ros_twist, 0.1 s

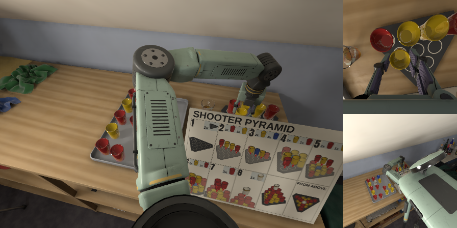R 769 -189 70, 17 -4 -98, -21 -98 0, 46. Base. Head 12 48. Camera 233 17 585, 66 14 -74, 21 -98 0

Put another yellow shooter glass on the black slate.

twist: {linear: {x: 0.001, y: 0.000, z: -0.004}, angular: {x: 0.09, y: 0.00, z: 0.00}}
gripper: {position: 0.057}
cmd_vel: {linear: {x: 0.000, y: 0.000}, angular: {z: 0.00}}
head: {pan: 0.00, tilt: 0.00}
